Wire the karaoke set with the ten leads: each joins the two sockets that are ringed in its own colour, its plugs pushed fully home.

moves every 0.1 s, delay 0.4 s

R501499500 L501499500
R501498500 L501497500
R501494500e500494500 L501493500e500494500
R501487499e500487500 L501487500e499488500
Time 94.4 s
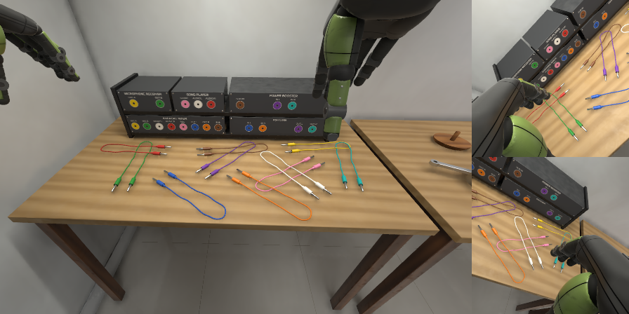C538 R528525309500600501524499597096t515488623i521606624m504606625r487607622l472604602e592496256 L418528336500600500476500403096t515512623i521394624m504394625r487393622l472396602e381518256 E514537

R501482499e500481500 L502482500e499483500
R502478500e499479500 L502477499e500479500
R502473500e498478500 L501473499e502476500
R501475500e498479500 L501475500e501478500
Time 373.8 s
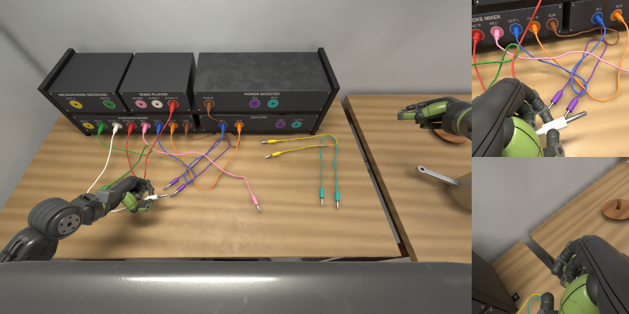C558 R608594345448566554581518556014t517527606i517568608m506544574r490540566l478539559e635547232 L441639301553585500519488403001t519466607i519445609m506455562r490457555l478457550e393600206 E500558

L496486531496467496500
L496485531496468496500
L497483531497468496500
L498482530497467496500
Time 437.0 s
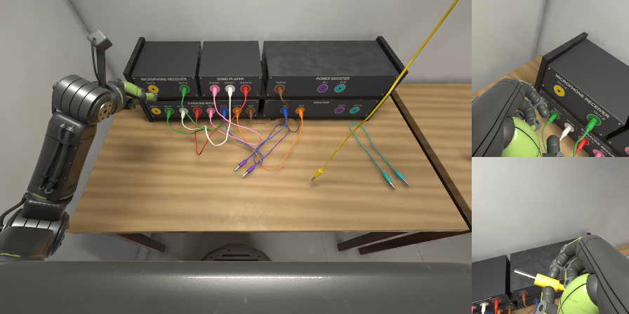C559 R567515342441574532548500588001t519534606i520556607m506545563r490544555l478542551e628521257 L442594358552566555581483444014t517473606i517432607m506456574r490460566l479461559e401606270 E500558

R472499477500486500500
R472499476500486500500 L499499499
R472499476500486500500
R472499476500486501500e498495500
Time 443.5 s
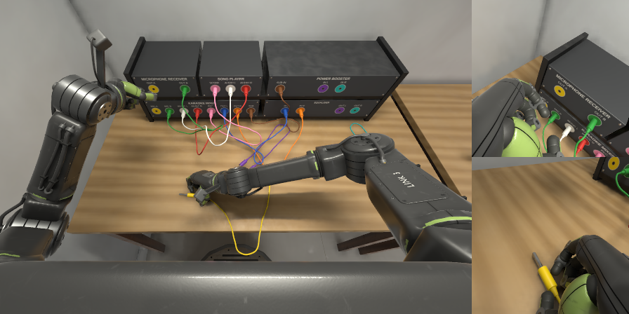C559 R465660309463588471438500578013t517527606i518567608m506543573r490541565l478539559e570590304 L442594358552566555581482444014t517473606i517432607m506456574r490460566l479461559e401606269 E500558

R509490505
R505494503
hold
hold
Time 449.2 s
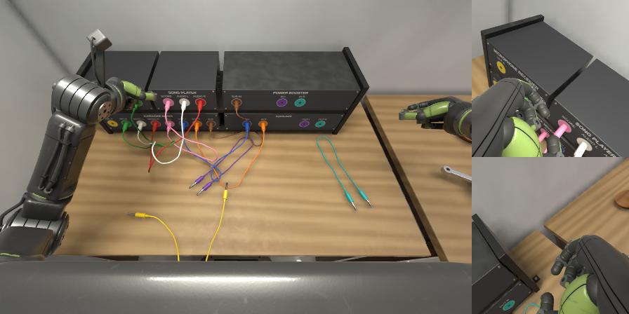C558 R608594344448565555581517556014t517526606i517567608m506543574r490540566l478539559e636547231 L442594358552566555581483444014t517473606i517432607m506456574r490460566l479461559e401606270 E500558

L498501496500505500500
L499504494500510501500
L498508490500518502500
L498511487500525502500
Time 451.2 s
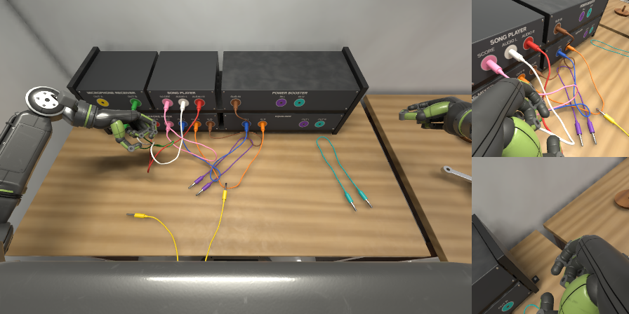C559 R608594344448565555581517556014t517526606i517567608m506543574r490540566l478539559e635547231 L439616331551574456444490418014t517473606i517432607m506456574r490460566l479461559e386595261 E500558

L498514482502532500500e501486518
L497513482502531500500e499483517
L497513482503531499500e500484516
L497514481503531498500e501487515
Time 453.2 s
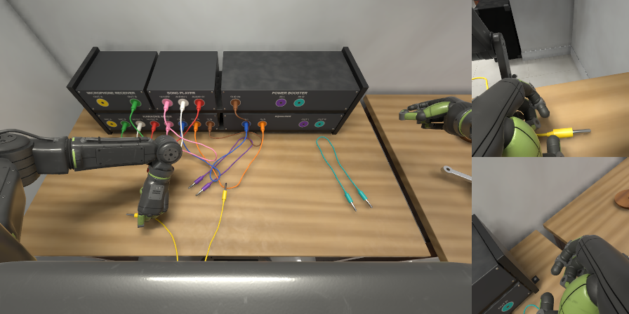C559 R608594344448565555581517556014t517526606i517567608m506543574r490540566l478539559e635547231 L430651293446584497493499600014t517473606i517432607m506456574r490460566l479461559e397577294 E500558

L499500499500500500500
hold
hold
L496502500
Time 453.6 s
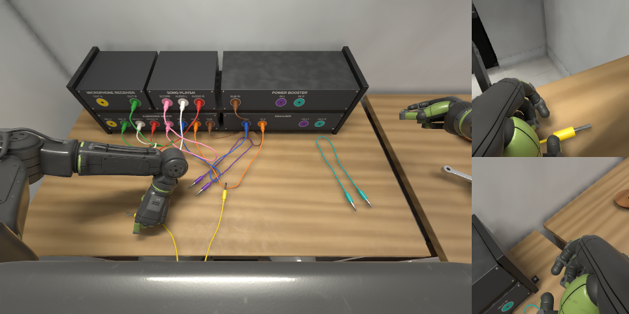C559 R608594344448565555581517556014t517526606i517567608m506543574r490540566l478539559e635547231 L429653291448585505510500599014t517473606i517432607m506456574r490460566l479461559e399577295 E500558

L493506500501500500500
L490511501
L490514501
L493514500
L497512500
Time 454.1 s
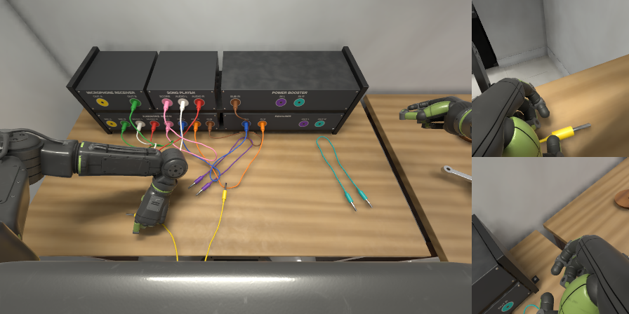C559 R608594344448565555581517556014t517526606i517567608m506543574r490540566l478539559e635547231 L428654291447585505510500599014t517473606i517432607m506456574r490460566l479461559e399577295 E500558

L499508500
L499505500
L499504499
Lt500501501
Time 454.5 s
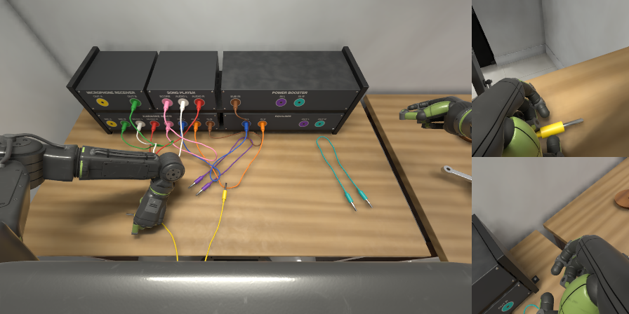C559 R608594344448565555581517556014t517526606i517567608m506543574r490540566l478539559e635547231 L425660292447585506510500599014t517473606i517432607m506456574r490460566l479461559e399579294 E500558

Lt499501501r500499501
Li499500501
Lt500496501i500504501
hold
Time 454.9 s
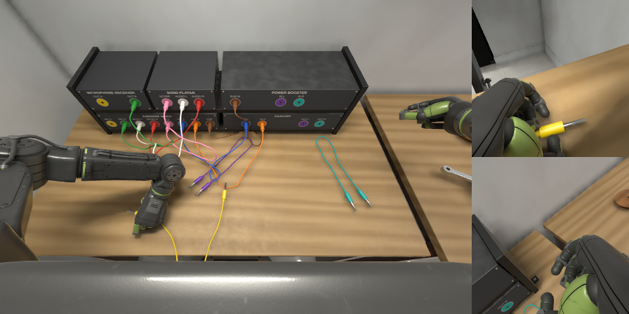C558 R608594344448565555581517556014t517526606i517567608m506543574r490540566l478539559e635547231 L425661292447585506510500599014t518473606i518432607m506456574r490460566l479461559e399580294 E500558

hold
Lt499497500i500504500
Lt499502500i500504501
Li500504501
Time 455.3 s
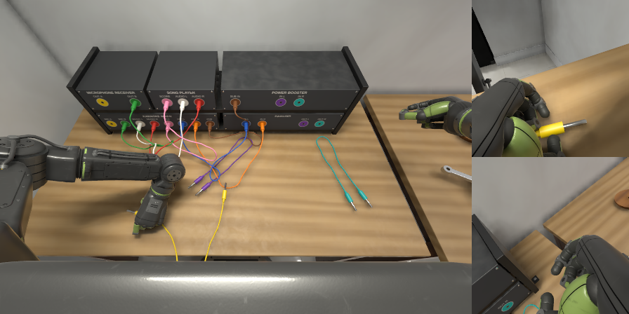C558 R608594344448565555581517556014t517526606i517567608m506543574r490540566l478539559e635547231 L425661292447585506510500599013t518472606i518433607m506456574r490460566l479461559e399580294 E500558

Li500504501
Li500504501
Li500504501
Lt499500500i500500501
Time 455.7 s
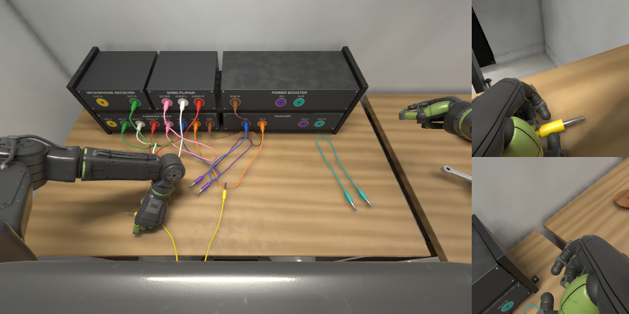C558 R608594344448565555581517556014t517526606i517567608m506543574r490540566l478539559e635547231 L425661292447585505510500599010t519471606i518437607m506456574r490459566l479461559e399580294 E500558

Lt499497499i500502499m500500498r500500498l500499499
Lt499496499i500502499m501500497r500500497l500500497
Ll501500497
Lt499497500i500502500m500500497r500500497l501500497
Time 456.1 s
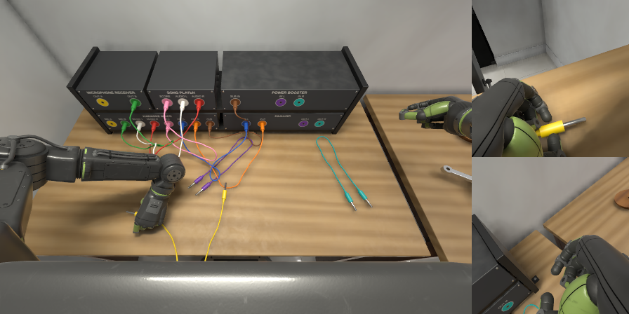C558 R608594344448565555581517556014t517526606i517567608m506543574r490540566l478539559e635547231 L425661292447585505510500599009t519472606i518440607m506456574r490459566l479461559e399580294 E500558

Lt499497500i500502500m500500497r500500497l501499498
Li500503500m500500497l500500498
Lm500500497r500500497l500500498
Lt500497499i501504499m500500497l500499498
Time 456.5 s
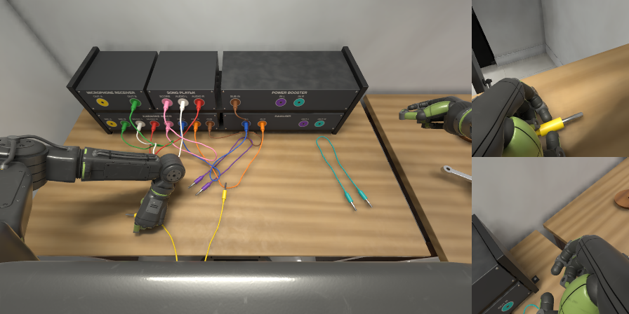C558 R608594344448565555581517556014t517526606i517567608m506543574r490540566l478539559e635547231 L425661292448585505510500599005t518469605i519441606m507456572r490459564l479461557e399580294 E500558

L499501499t500494498i501507498m500500497r500500497
Lm500500497l500499498
L498500499t500494498i501507498m500500497r500499497
Lm500499498l500499498
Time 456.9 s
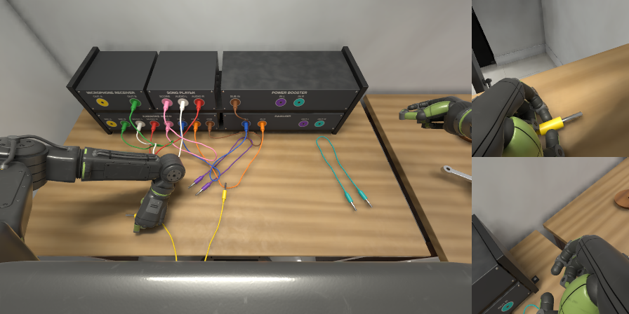C559 R608594344448565555581517556014t517526606i517567608m506543574r490540566l478539559e635547231 L425661292448585506510500599003t518467605i519442606m507456568r490459561l479461554e399580294 E500558

hold
Lt500493497i501508497m500499499r499499499l500499499
hold
hold
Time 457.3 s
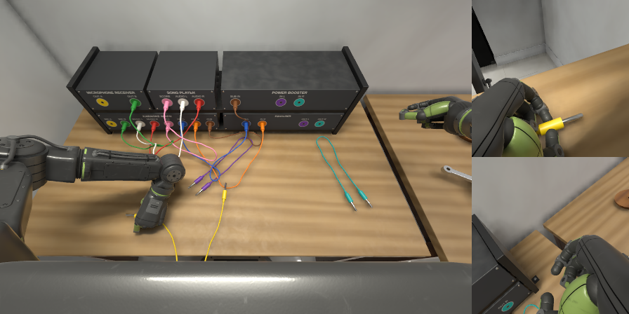C559 R608594344448565555581517556014t517526606i517567608m506543574r490540566l478539559e635547231 L425661292447585506510500599002t518466606i519443607m506456564r490459558l479459552e399580294 E500558

L499499499t501485492i503515492m500501501l500500501
L499495499t503475483i505523483m500501502r500500501
L501487500500497500500t504471479i507526478m500500501r500499500
L506478500500494500500t504474483i506523482m500499498r500499498l500500499
L514467499500487501500t503478487i505520486l500499498
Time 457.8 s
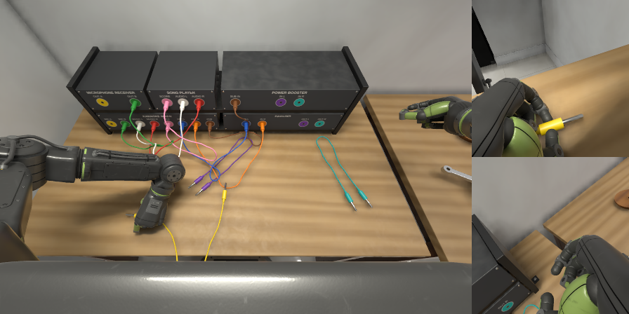C559 R608594344448565555581517556014t517526606i517567608m506543574r490540566l478539559e635547231 L425661292447585506510500599002t518466606i519443607m506455563r490458557l478458551e399580294 E500558

L521457499500479502500t502483490i504517489m500499497
L526450500500474502500t502483491i503516490m500500499r500499499e495482503
L528447500499471501500t502480488i504519487e495480503
L529445500499470501500t503477485i505521484m500500501l501501501e493480501
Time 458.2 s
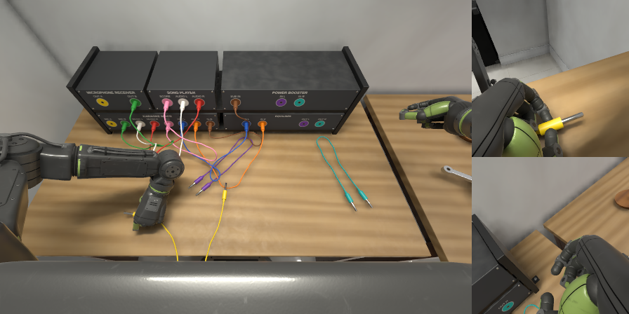C559 R608594344448565555581517556014t517526606i517567608m506543574r490540566l478539559e635547231 L427656292447585503506500600000t518465606i519444607m506455564r490457557l478458551e398578294 E500558

L529445500499469502500t504474482i505524481m500500501r500500501e493481500
L529445499498469502500t505472479i506526478e491479498
L529445499498470501500t506470476i507528476
L529445500498470501500
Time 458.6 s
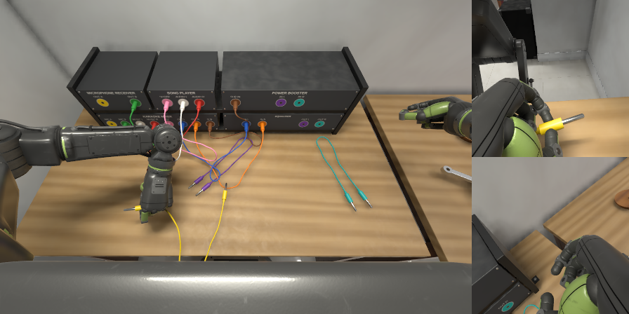C559 R608594344448565555581517556014t517526606i517567608m506543574r490540566l478539559e635547231 L438636291448584484470500595001t517465606i519444608m507455561r490456555l478457550e396571295 E500558

L528445500498469501500i507528476
L528445499498469501500t506471477
L528445499498470500500e490476492
L528445499498470500500
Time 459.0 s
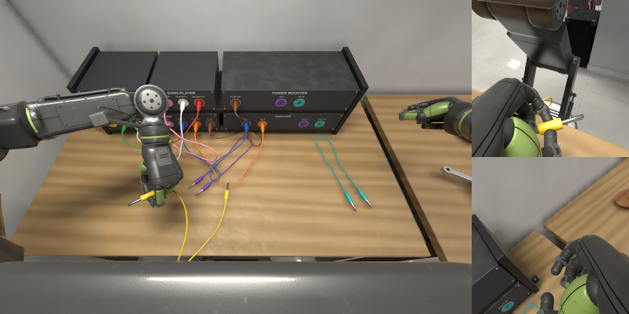C559 R608594344448565555581517556014t517526606i517567608m506543574r490540566l478539559e635547231 L451612291458582461431500572000t517464606i519444607m506455562r490457556l478458551e392562294 E500558

L528446498498469500500
L528446498497469499500
L528445499497470499500e494473490
L528445499497470500500
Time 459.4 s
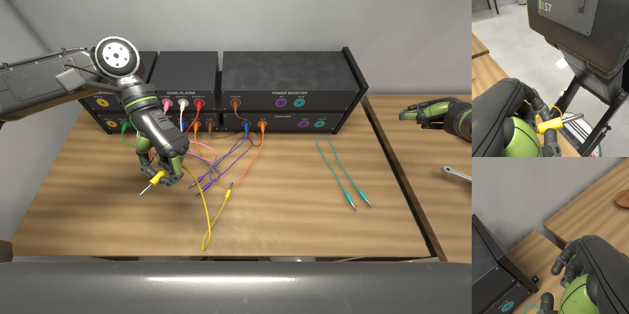C559 R608594344448565555581517556014t517526606i517567608m506543574r490540566l478539559e635547230 L464590290477581446408500539000t517464606i519443608m506455562r490457556l478458551e388552291 E500558

L528446498497470499500
L528446497498470499500
L528445497498470499500e504458488
L528445497498470498500t505474480i506526479r500500499
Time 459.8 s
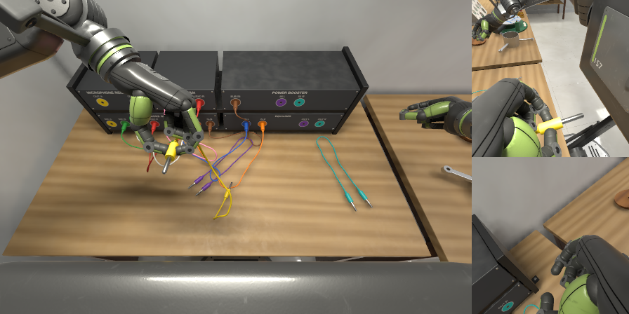C559 R608594344448565555581517556014t517526606i517567608m506543574r490540566l478539559e635547231 L479563290507579439401500488000t517464606i519443608m506455562r490456556l478458551e385542287 E500558

L527446497498470498500t505476483i506524482
L522451496498473498500
L514459496499477498500t504479486i505521485m500500499r500499499l500499499
L501473496499485499500t503483490i504517489
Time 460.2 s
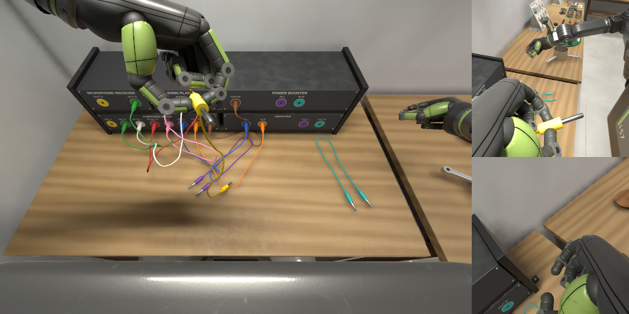C559 R608594344448565555581517556014t517526606i517567608m506543574r490540566l478539559e635547231 L493539290534577446416500446000t517464606i519443608m506455562r490457556l478458551e386526283 E500558

L489486496499492499500i504518488r500500499e494494484
L480495495t504479487i505520486
L477499495
L477500495t503483490i504517490
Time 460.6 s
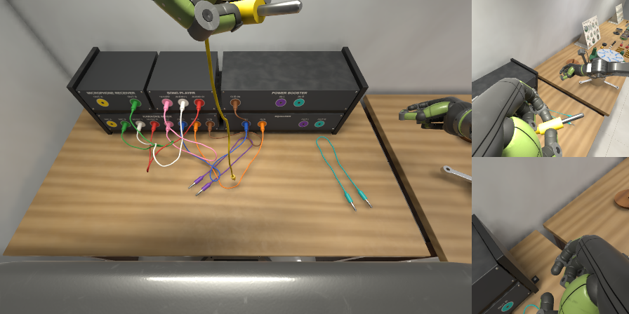C559 R608594344448565555581517556014t517526606i517567608m506543574r490540566l478539559e635547231 L504518290555575463444501417000t517464606i519444608m506455562r490457555l478458550e391507276 E500558

L478500495t503485492i503515491
L478500494m500500501r500500501l500501501
L477499494
L477499495
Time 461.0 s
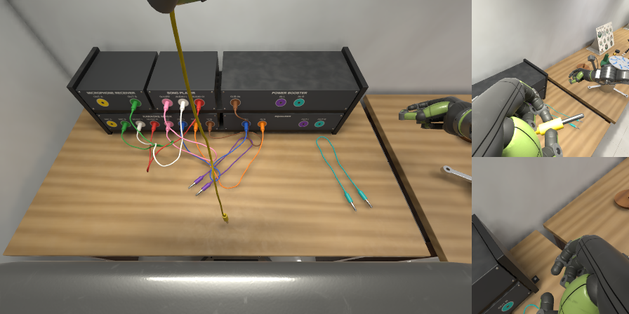C559 R608594344448565555581517556014t517526606i517567608m506543574r490540566l478539559e635547231 L498515288558574467450501413001t517465606i519444608m507455561r490456555l478457550e386509270 E500558

L476501495500499500500
L475507499500497501500e487515483
L473515504500493501500
L470526511500488502500
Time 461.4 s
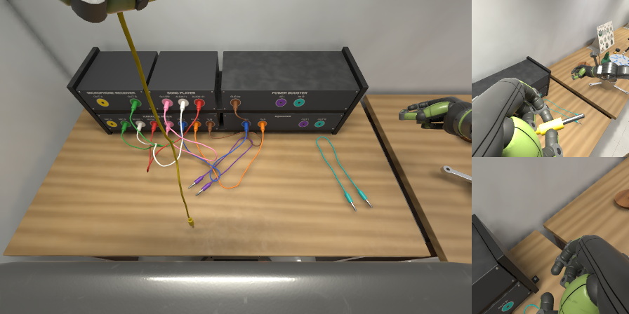C559 R608594344448565555581517556014t517526606i517567608m506543574r490540566l478539559e635547231 L488515286558574467450501413001t518465606i519444608m507455562r490457555l478458550e380515266 E500558

L467536518499483502500
L464541522499480502500t503483490i503516489l501500500
L462543524498479503500t503480488i504519487
L462542525498479503500t504477485i505521484
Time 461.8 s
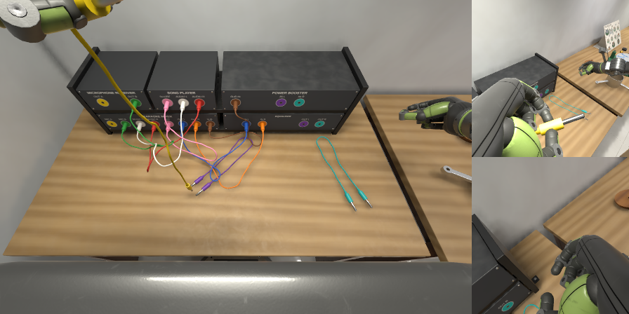C559 R608594344448565555581517556014t517526606i517567608m506543574r490540566l478539559e635547231 L478518286559575470455500411001t518465606i519444608m506455562r490457556l478458550e375523258 E500558

L463542525499479503500t504474482i505524481
L463542525499479503500t505472479i507525479
L462541525498478503500t505470476i507527476
L462541525498478502500
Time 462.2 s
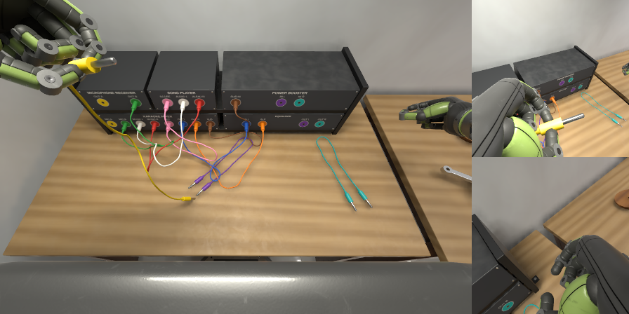C558 R608594344448565555581517556014t517526606i517567608m506543574r490540566l478539559e635547231 L465534295563576484478498403001t518465606i519444608m506455562r490457556l478458550e368538247 E500558

L462541526498479502500t505470477e501519481
L462541526498479502500
L462541526498478501500
L462542526497478501500
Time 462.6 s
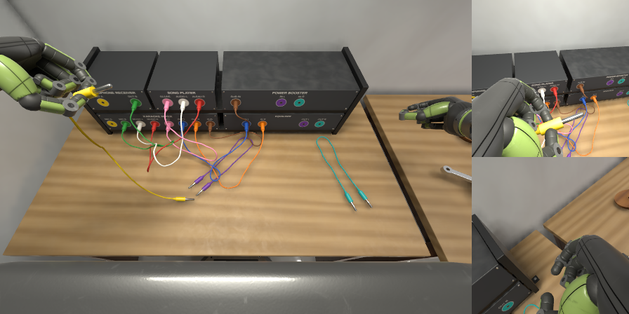C558 R608594344448565555581517556014t517526606i517567608m506543574r490540566l478539559e635547231 L446555308562578504514494401000t518464605i519444607m507455562r490457556l478458550e367551236 E500558

L462541527497478502500
L462541527498478502500
L463542527498478501500
L463542527497478501500
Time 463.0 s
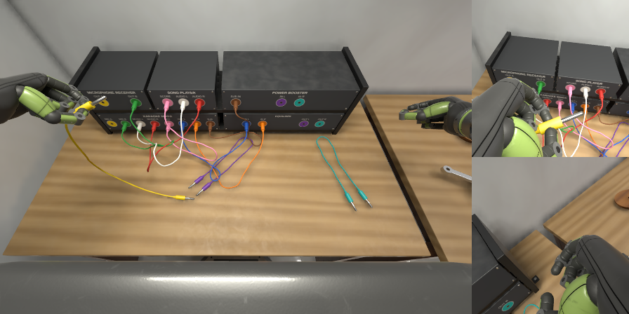C558 R608594344448565555581517556014t517526606i517567608m506543574r490540566l478539559e635547231 L429573319557579520544491411000t518464605i519443607m507455562r490457556l478458550e368557229 E500558

L463541527497479501500
L464543526498479500500
L466545524498478500500
L472548521497478500500
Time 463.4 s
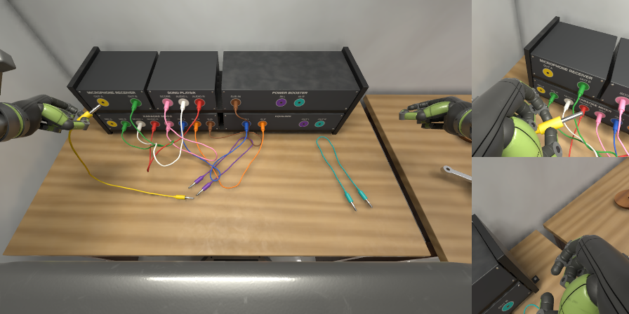C558 R608594344448565555581517556014t517526606i517567608m506543574r490540566l478539559e635547231 L415590330548581533568489427000t518463605i519443607m506455562r490457556l478458550e367554231 E500558

L477552518497478499500
L480555516498478499500
L483555514498479499500e514516544
L487547515498483499500
